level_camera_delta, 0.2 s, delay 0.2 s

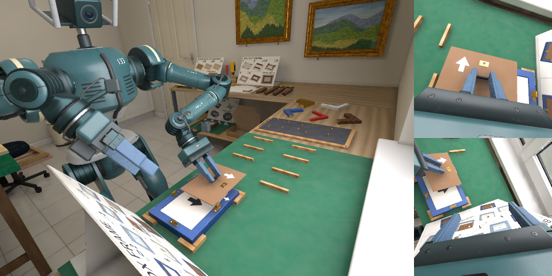R -145 213 349, 62 78 2, 55 -42 -72, 110. L -12 398 572, 53 72 -45, -63 -2 -78, 27. Base. Camera 496, -4 42 91, 100 9 0

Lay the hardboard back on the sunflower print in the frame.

R500500500 L427513479504500500473 B500500500
